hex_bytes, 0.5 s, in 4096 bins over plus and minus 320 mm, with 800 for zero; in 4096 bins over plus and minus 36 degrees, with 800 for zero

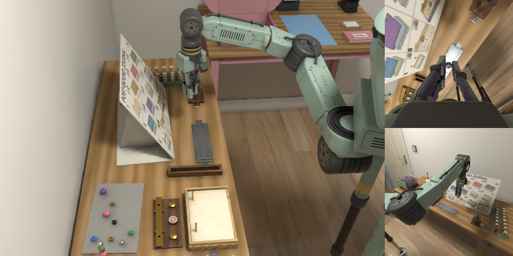R -6 790 1130, 0 100 -1, 85 1 53, 14. Base. Camera 1760, 0 65 76, 100 0 0

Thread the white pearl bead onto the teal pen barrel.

AE89757877F780279EEAC800800800
